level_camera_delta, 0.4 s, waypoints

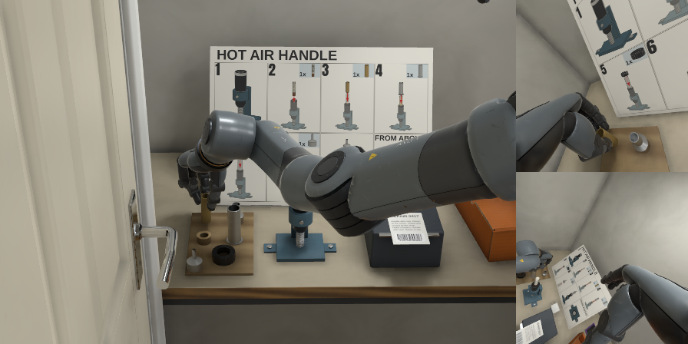R 292 433 1254, 0 100 0, -55 0 84, 96, tips 17 -13 122, 29 106 123, 6 107 125, -18 107 121. L -99 852 1308, -2 100 4, 53 4 -85, 12, tips 17 -31 124, 25 -60 125, 6 -59 125, -13 -40 66. Camera 909, 0 52 85, 100 1 0

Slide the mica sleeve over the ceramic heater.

R500500500 L500481499500500500488t501489497i500503498m500504498r500500495
